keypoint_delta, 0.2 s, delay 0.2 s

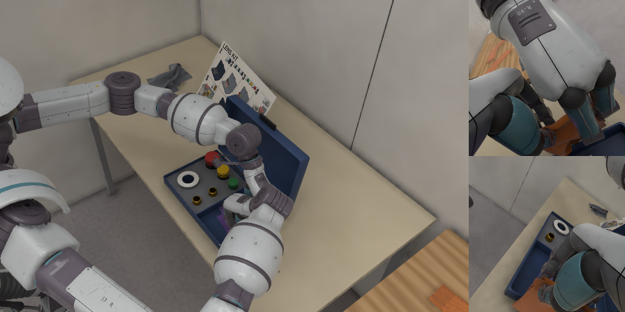R 28 1130 796, 2 100 2, -61 -1 79, 0, tips 22 48 152, 30 68 154, 6 69 154. L 91 1131 842, -2 100 -3, -61 1 79, 0, tips 23 -48 152, 30 -68 154, 6 -66 153. Base. Camera 1263, 1 72 70, 100 -2 0

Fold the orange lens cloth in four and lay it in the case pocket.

R481512525500501501500501501t502517494i499488495m501493497 L481513527499500500499500500t501483494i499513495m500504498 B500500500
